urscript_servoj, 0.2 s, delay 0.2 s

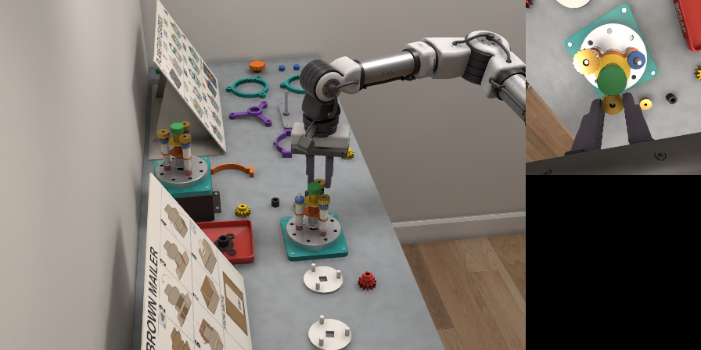R joints 85 100 -85 104 -79 92 -53, 657 -258 925, 0 0 -100, 96 -30 0, 24. Torso joints 581. Base. Camera 900 930 1740, -9 -83 -55, -99 12 -3
servoj([1.4785, 1.7480, -1.4842, 1.8154, -1.3735, 1.6092, -0.9221])
rq_move(200)
set_torso([0.581])
set_base([0.000, 0.000, 0.0000])

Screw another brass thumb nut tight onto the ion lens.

servoj([1.4900, 1.8138, -1.5315, 1.8298, -1.3216, 1.5449, -0.0181])
rq_move(221)
